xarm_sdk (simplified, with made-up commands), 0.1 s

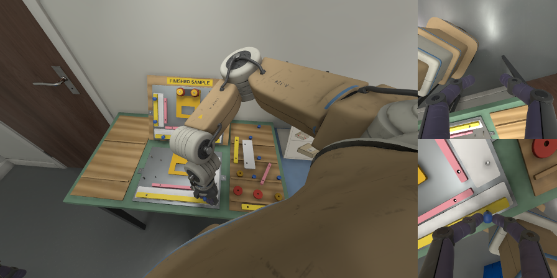R 237 -142 52, 0 0 -100, -95 -33 0, 11, tips 0 -14 146, 0 14 146. L 295 302 150, 0 1 -100, 83 55 0, 37, tips 0 27 146, 0 -27 146. Base. Head -36 52. Camera 78 -43 632, 50 -36 -79, -59 -81 0
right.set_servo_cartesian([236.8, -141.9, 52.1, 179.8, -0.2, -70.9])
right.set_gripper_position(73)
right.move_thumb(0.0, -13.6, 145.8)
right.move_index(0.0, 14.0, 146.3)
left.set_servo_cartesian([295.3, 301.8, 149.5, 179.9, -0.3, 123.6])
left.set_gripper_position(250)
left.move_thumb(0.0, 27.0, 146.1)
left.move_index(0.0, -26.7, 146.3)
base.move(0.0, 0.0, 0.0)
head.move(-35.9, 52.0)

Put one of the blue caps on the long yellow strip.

right.set_servo_cartesian([236.7, -142.7, 47.0, 179.8, -0.1, -70.9])
right.set_gripper_position(0)
right.move_thumb(0.0, -5.6, 142.9)
right.move_index(0.0, 1.8, 141.7)
left.set_servo_cartesian([295.3, 301.6, 149.6, 179.9, -0.3, 123.6])
left.set_gripper_position(252)
left.move_thumb(0.0, 26.8, 146.1)
